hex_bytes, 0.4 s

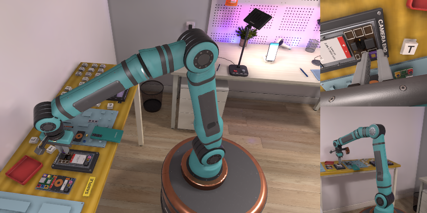R -397 769 576, -8 99 13, -99 -9 11, 14. Camera 809, 0 67 74, 100 0 0

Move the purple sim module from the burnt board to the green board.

7F48057C58008007FFE59
